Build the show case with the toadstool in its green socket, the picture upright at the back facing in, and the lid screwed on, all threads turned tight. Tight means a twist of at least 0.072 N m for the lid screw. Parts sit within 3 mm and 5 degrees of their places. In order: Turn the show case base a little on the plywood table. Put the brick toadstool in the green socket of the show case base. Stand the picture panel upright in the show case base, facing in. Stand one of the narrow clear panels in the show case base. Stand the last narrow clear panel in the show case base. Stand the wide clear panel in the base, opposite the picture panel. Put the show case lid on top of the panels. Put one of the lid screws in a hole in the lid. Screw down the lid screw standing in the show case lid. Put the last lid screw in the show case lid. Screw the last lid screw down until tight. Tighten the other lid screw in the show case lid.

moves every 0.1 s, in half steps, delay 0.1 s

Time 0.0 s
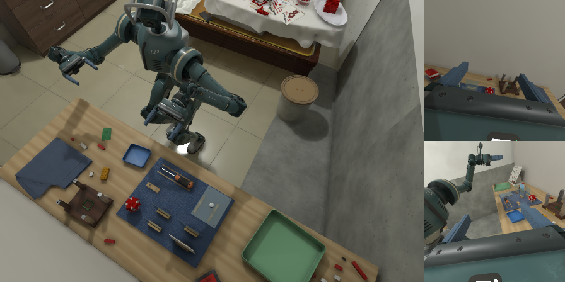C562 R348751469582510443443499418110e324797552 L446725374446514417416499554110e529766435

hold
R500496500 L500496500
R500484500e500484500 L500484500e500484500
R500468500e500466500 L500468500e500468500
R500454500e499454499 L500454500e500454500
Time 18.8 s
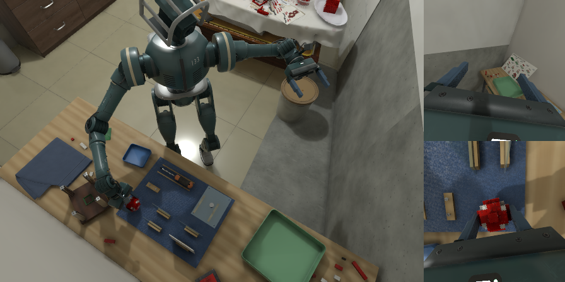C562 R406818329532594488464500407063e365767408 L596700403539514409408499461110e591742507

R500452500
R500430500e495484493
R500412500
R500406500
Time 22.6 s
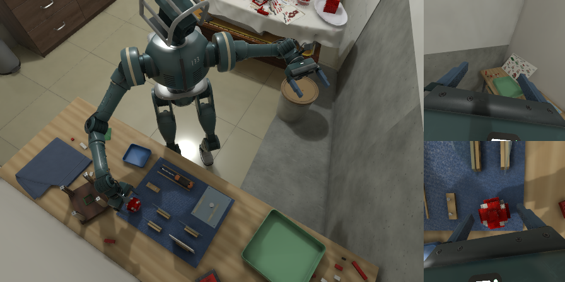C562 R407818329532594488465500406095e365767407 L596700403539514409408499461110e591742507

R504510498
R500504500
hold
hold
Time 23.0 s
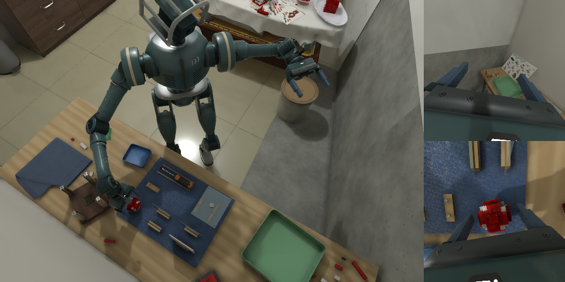C562 R408820329532594488465500406095e366768407 L596700403539514409408499461110e591742507

R500498500500500500460
R500498500500500500460
R500500500500500500460
R500500500500500500460
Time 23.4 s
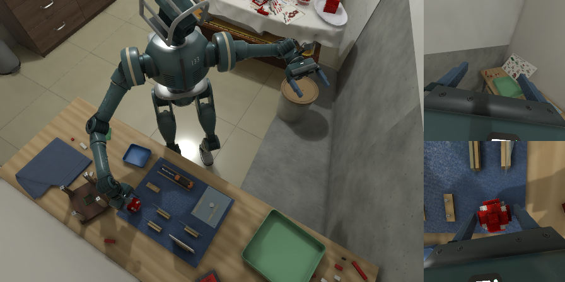C562 R408819329532594488465500406071e366768407 L596700403539514409408499461110e591742507

R500500500500500500460
R500500500500500500460
R500500500500500500490
R500500500500500500490
R500500500500500500490
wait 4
R500490500
R500480500
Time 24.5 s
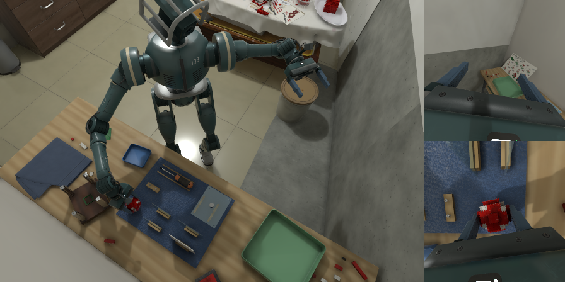C562 R407819329532594488465500406063e366768407 L596700403539514409408499461110e591742507

R500466500
R500454500
R500430500
R500412500e495476488
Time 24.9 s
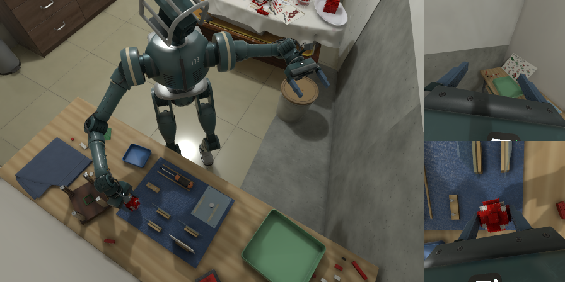C562 R407811329532594488465500407063e364764406 L596700403539514409408499461110e591742507

R500402500
R499408501
R490420502501504499500
R478436504501506499500
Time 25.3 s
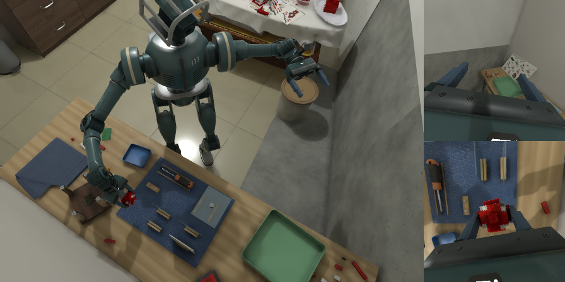C562 R407791329532594487464500407063e363758404 L596700403539514409408499461110e591742507

R459454507500512500500
R442472508500516500500
R424488510500522500500
R409496513500528500500
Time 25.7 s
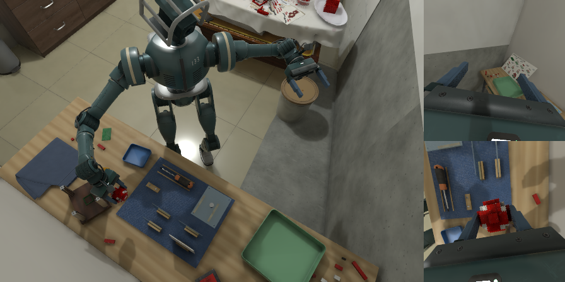C562 R397783330531594485455500411063e356755408 L596700403539514409408499461110e591742507

R399500515501530501500
R396498515501532501500e455484545
R393498515500532500500e459484544
R393500515500532500500
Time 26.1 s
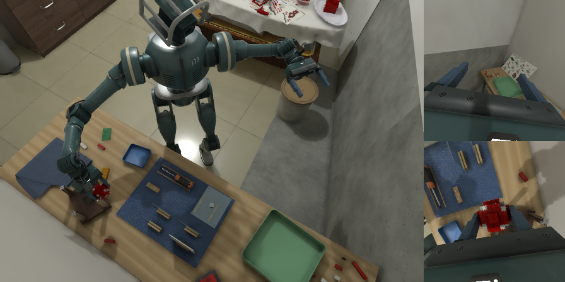C562 R376783333526594478436500423063e346751417 L596700403539514409408499461110e591742507

R396500515500530500500
R403500513499528501500
R426498512500522500500
R450498509501516501500
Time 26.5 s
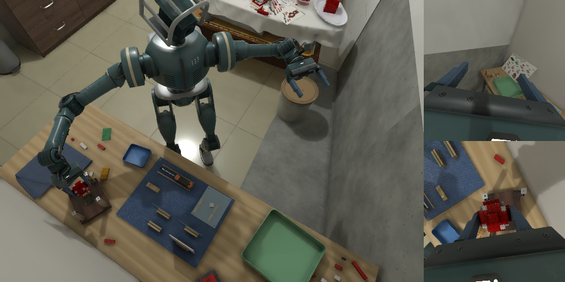C562 R354783336521594473421500439063e339746425 L596700403539514409408499461110e591742507

R475500504
hold
R500500500500500500500
R500500500
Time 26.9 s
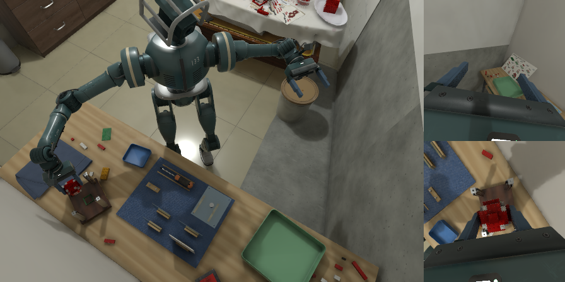C562 R349783337519594473418500443063e339745426 L596700403539514409408499461110e591742507

R500502500
R500520497
R501540496
R503562497
R501572499
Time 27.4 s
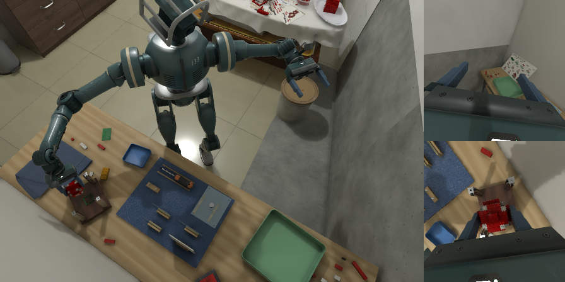C562 R350790337519594473418500443063e339748426 L596700403539514409408499461110e591742507

R500578500499500499500
R499578499
R499574499
R500568500
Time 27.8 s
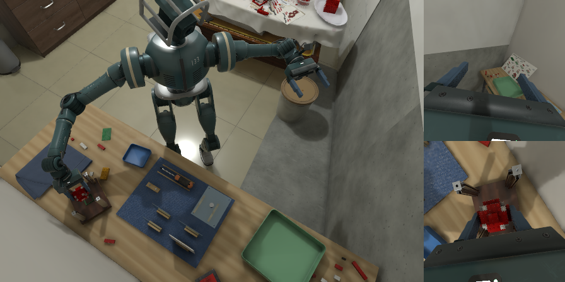C562 R349807337520594472418501443063e341753427 L596700403539514409408499461110e591742507

R500548500
R500532500
R500520500
R500516500
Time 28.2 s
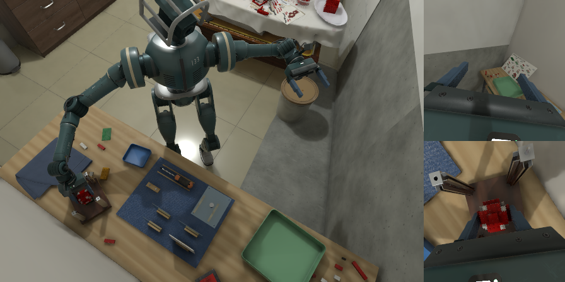C562 R350815337520594472418500443063e342756427 L596700403539514409408499461110e591742507

R500510500
hold
hold
hold
R500502500500500500519
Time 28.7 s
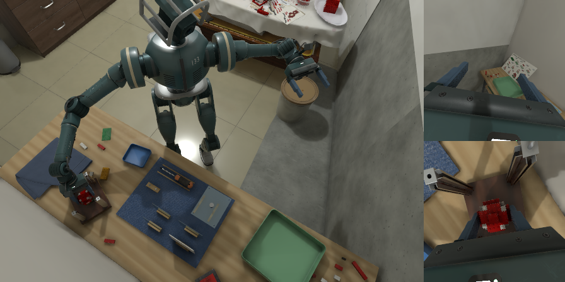C562 R350816337520594472418500443063e342757427 L596700403539514409408499461110e591742507

hold
hold
hold
hold
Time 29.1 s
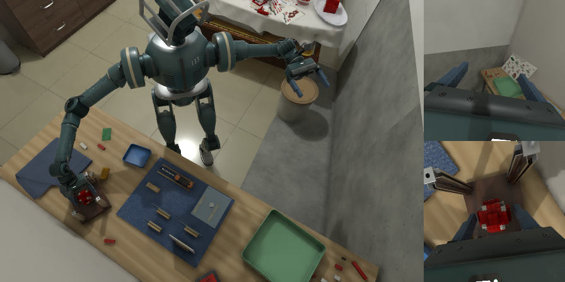C562 R350817337520594472418500443082e342757427 L596700403539514409408499461110e591742507

hold
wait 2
R500478500
R500454500e493488502
R500428500
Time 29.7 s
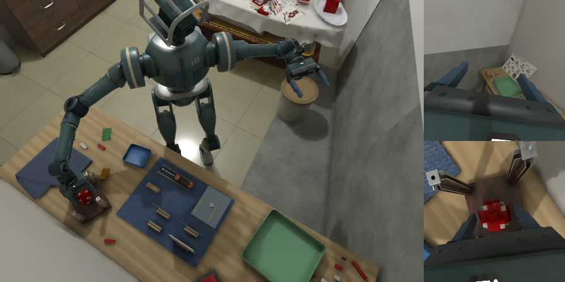C562 R350812336520594472418500443082e341755427 L596700403539514409408499461110e591742507

R503418500
R508416497499498499500
R519430490496498496500
R538452478493496493500
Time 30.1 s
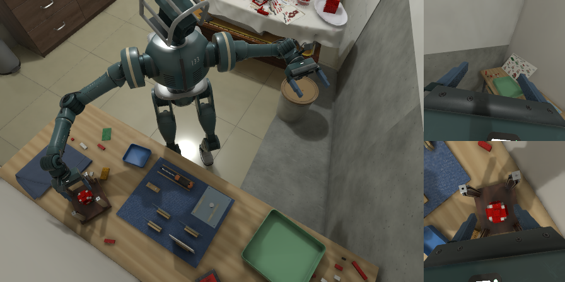C562 R352795335521593470418500442082e340750427 L596700403539514409408499461110e591742507

R556470467488494489500
R575486457484492485500
R586496448479492484500
R594506445478492483500
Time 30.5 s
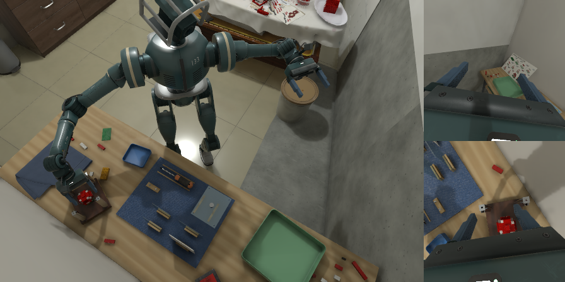C562 R366791327531587462422501438082e344754422 L596700403539514409408499461110e591742507

R599512443478492483500
R599516443479490481500
R590518446479490481500
R570516460484494485500
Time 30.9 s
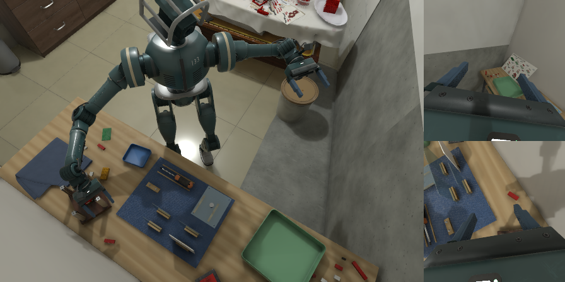C562 R387794315545575452426501433082e353763416 L596700403539514409408499461110e591742507

R548510473490496491500
R523504486494498495500
hold
R500500500
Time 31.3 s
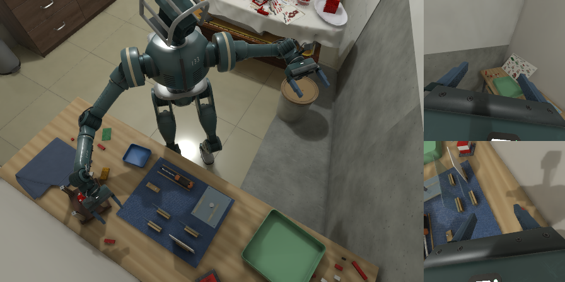C562 R394796311549570449427501431082e357766413 L596700403539514409408499461110e591742507

hold
B500500501
B504503510
B511509527
B518515545
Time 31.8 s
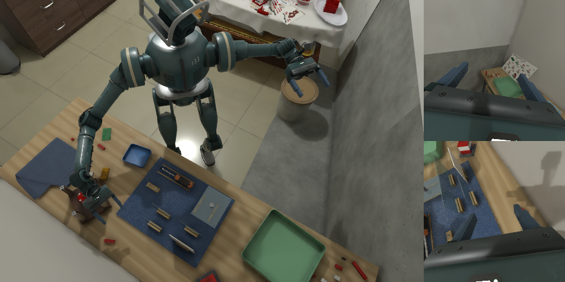C562 R397796309550570450429501430082e361766409 L598700406541514410409499459110e593742510

B523520557
B525521562
B524520559
B520516549
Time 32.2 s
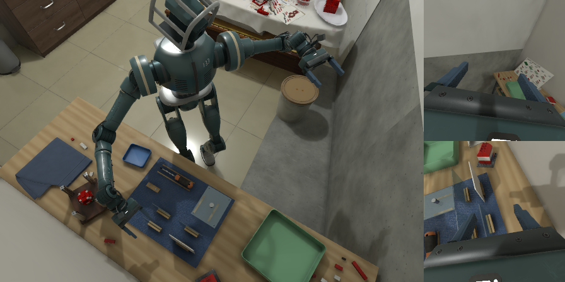C562 R439796294558570459441501419082e387766386 L620700422555514418417499444110e597742525

B513511533
B505504514
hold
hold
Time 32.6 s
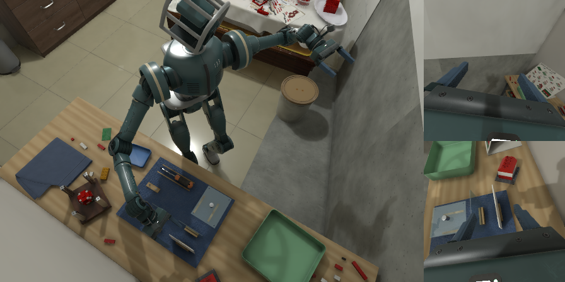C562 R460796290561571464448500414082e397766379 L630701432562514423422499438110e598742531

hold
hold
hold
hold
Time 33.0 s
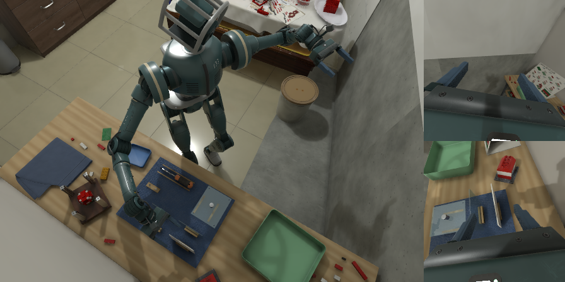C562 R459796290561570463448500415082e396766379 L629700432561514422422499438110e598742531

R508512494500500500460
R520526486500500500460
R530538481500500500460
R533542478499500501460
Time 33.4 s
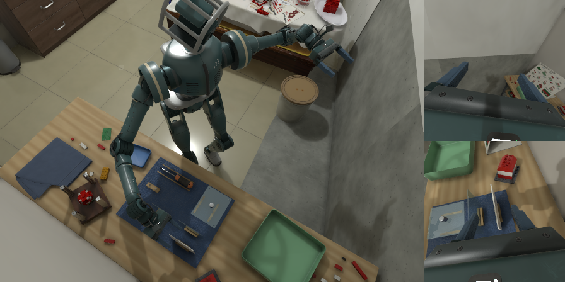C562 R462800287561570464448501414063e401767377 L629700432561514422422499438110e598742531

R530538481499500501465
R525530484
R516522488500502500500
R511516491
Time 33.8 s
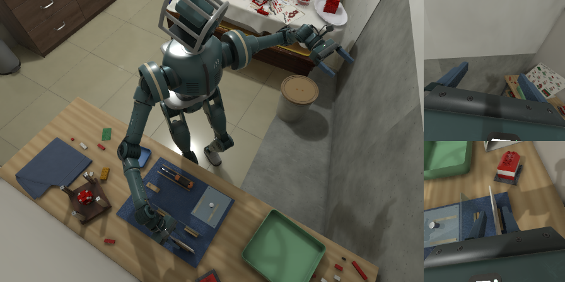C562 R468807284561571463448500415028e408769375 L629700432561514422422499438110e598742531

R505508497
hold
hold
hold
hold
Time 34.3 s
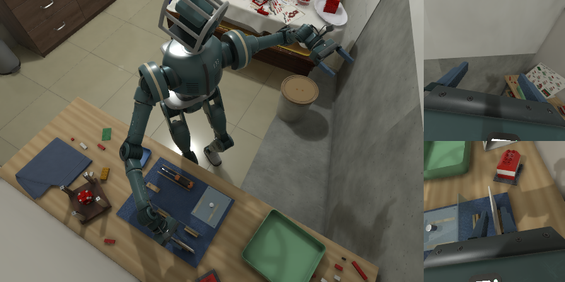C562 R469808284560571463448500415028e409769375 L629700432561514422422499438110e598742531

hold
R500500500500500500472
hold
hold
hold
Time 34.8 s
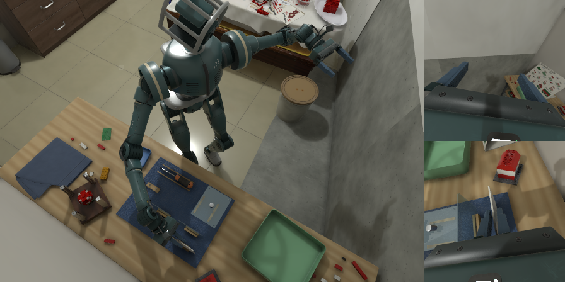C562 R468808284560571463448500415004e409769375 L629700432561514422422499438110e598742531

hold
hold
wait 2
R501490499
R500480500
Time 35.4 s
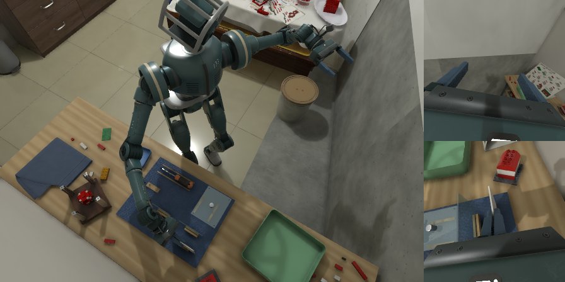C562 R469808284560571463448500415002e409769375 L629700432561514422422499438110e598742531

R500464500
R500452500
R500428500
R499412501
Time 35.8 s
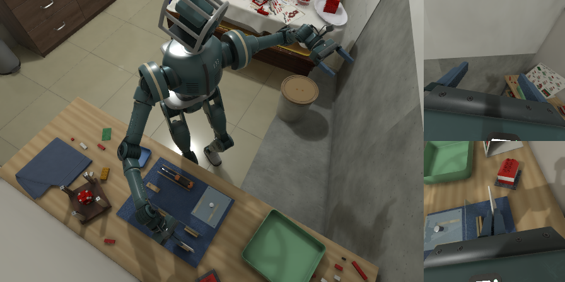C562 R469797284560571463448500415002e407765373 L629700432561514422422499438110e598742531

R493412502
R488424505
R471440512500502500500
R455454521500504500500e460492515
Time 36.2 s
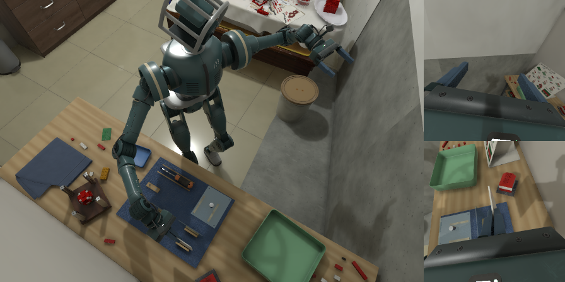C562 R465781285560571462447500415002e402760372 L630700432561514422422499438110e598742531

R437474529500506500500
R423486533500506500500
R410490538500506500500
R403490543501508499500
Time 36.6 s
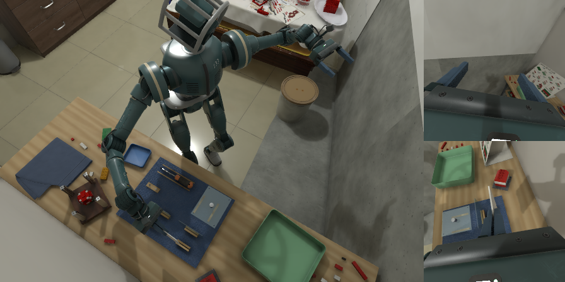C562 R449777291558571459443499418002e388758380 L629700432561514422422499438110e598742531

R403492543503508500500
R405492541501508501500e423458560
R413490538500508500500e441476557
R416490538500506500500e459500555
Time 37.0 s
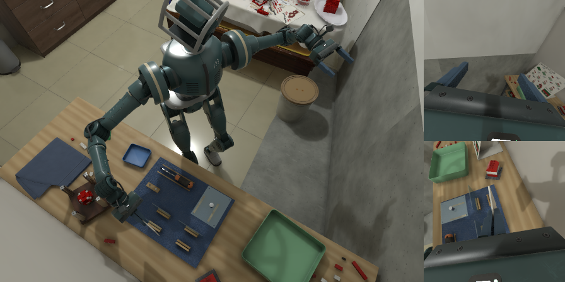C562 R429774300555570456437500422002e372751393 L629700432561514422422499438110e598742531

R410492538500506500500e472522556
R403492540500508500500e479532556
R399492541501510501500e483534555
R396494542501510501500e490534550
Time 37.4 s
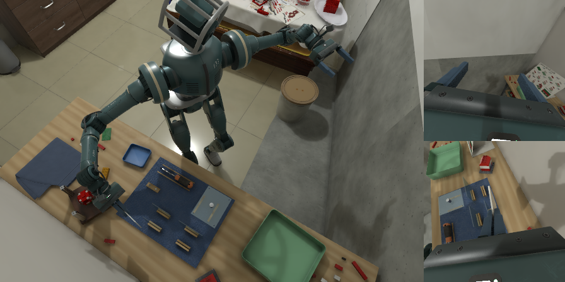C562 R409772309553570452433500426002e367756405 L629700432561514422422499438110e598742531

R395496543501510501500
R393500542500510500500
R393502542500510500500
R395502543501510501500
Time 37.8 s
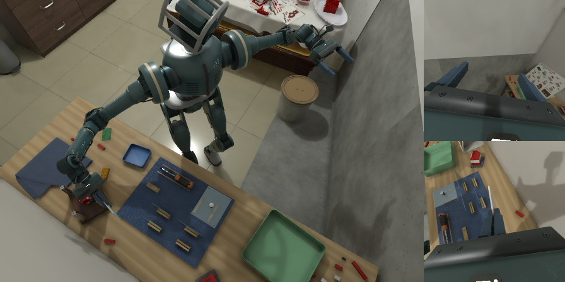C562 R387771318549570449428499430002e366763414 L629700432561514422422499438110e598742531

R394504545503510500500
R395506543501510499500
R395508543501510499500
R395508543501510501500
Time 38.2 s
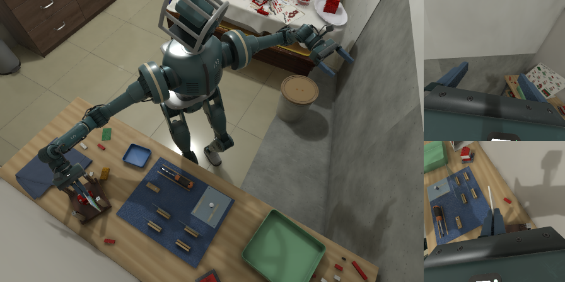C562 R365770327546570446424500435002e365764419 L629700432561514422422499438110e598742531

R398508543501510501500
R402506541501510499500
R418506535501508499500
R439508526501506501500
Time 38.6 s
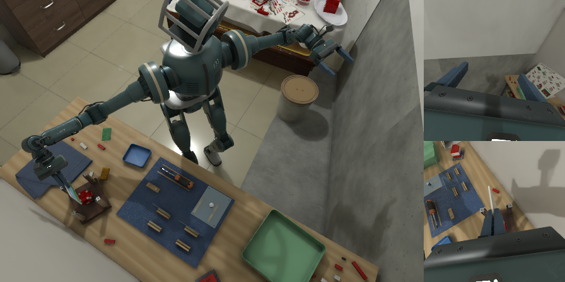C562 R345771335543570443420500440002e363761422 L629700432561514422422499438110e598742531

R463506515501504501500
R483504507
hold
hold
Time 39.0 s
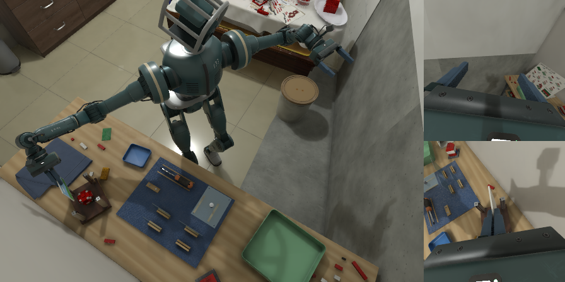C562 R340771337541571443419500442002e363760422 L629700432561514422422499438110e598742531

hold
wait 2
R499502501
hold
hold
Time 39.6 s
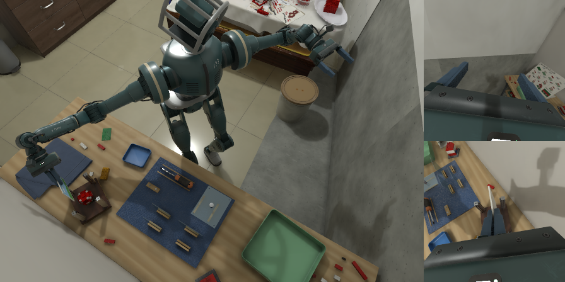C562 R340772338541571443419500442002e363760422 L629700432561514422422499438110e598742531

hold
R496508483500502500500
R491516468
R488518460500504500500
R488518462
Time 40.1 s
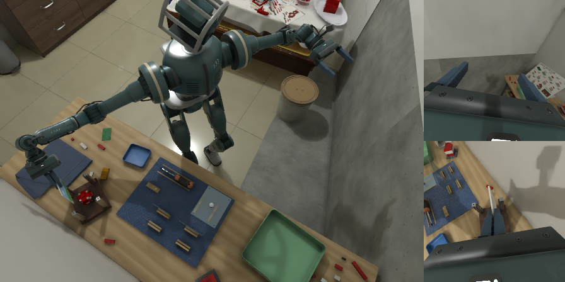C562 R339774333541571443418500442002e363758418 L629700432561514422422499438110e598742531

R493520475
R498520487
R498518496
R499516499
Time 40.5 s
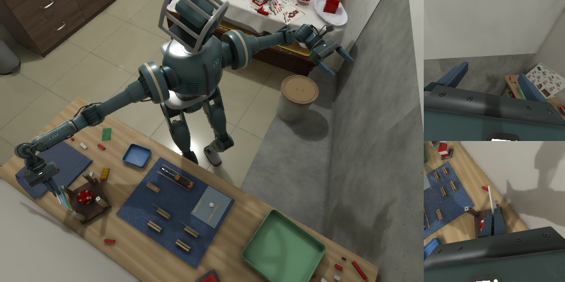C562 R338778329540571442418500443002e363757416 L629700432561514422422499438110e598742531

R500514500
R500512500
hold
hold
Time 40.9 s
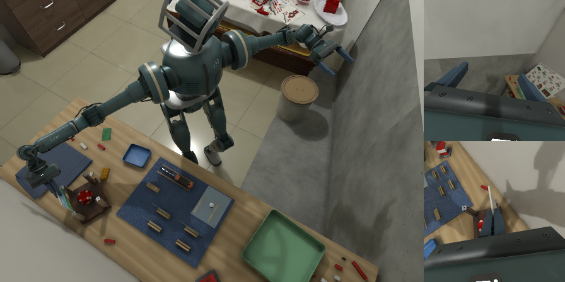C562 R338781329540571442418500443002e363758416 L629700432561514422422499438110e598742531

hold
hold
R500516500
R500534500
R499550501499502499500
